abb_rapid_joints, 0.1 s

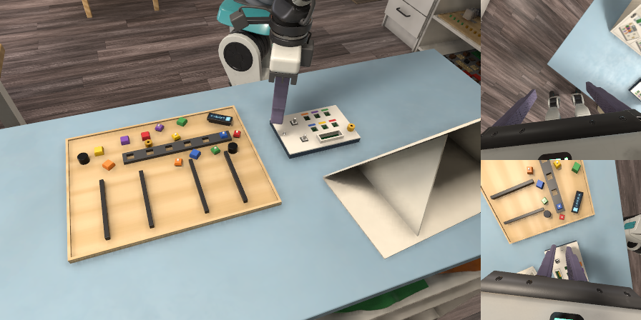R joints 114 11 117 124 86 52 37, 203 -515 85, 1 0 -100, -27 96 0, 26. L joints 99 12 -87 88 99 -95 77, 441 0 234, 0 0 -100, 0 -100 0, 128. Torso joints 390. Base. Camera 342 -1037 552, -25 60 -76, 91 41 3
T_ROB_R: MoveAbsJ [113.7,10.5,116.7,124.0,85.7,52.3,36.8], vmax, fine, tool0;
T_ROB_R: g_MoveTo 25.8;
T_ROB_L: MoveAbsJ [98.9,12.0,-86.9,88.2,98.6,-95.1,76.9], vmax, fine, tool0;
T_ROB_L: g_MoveTo 128.0;
Set_torso [389.6];
Set_base [0.0,0.0,0.0];

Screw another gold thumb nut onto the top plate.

T_ROB_R: MoveAbsJ [114.4,17.0,113.9,123.0,84.5,51.9,14.3], vmax, fine, tool0;
Set_base [-0.3,0.1,0.0];
